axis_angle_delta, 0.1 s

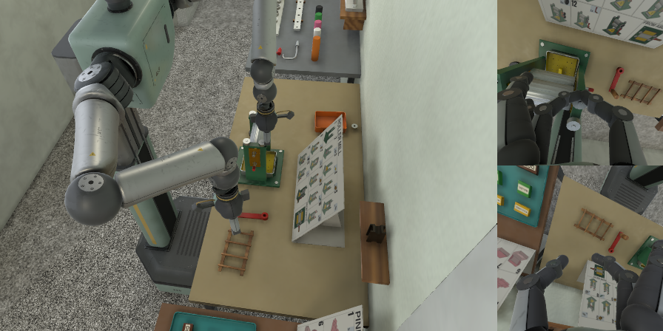R 393 -369 326, 0 0 -100, -46 89 0, 36, tips 0 -28 145, 23 102 129, 0 26 147, -23 102 129. L 444 24 254, 2 1 -100, 16 -99 0, 0, tips 0 8 141, 23 -77 145, 0 -3 142, -23 -84 143. Base. Camera 570 -893 1277, -13 61 -78, 99 16 -5

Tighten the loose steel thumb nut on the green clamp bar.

right position: -0.1 0.0 0.0; rotation: -0.50 -0.86 -0.07 0.1; thumb: 0.0 0.0 -0.1; index: 0.0 0.0 0.0; middle: 0.0 0.0 -0.1; ring: 0.0 0.0 0.0
left position: -0.8 -0.1 -0.2; rotation: -0.01 1.00 0.03 0.7; gripper: 0.5; thumb: 0.0 1.2 0.3; index: 0.0 -1.6 -0.8; middle: 0.0 -1.3 0.3; ring: 0.0 -1.6 -1.1
base: 0.0 0.0 0.0
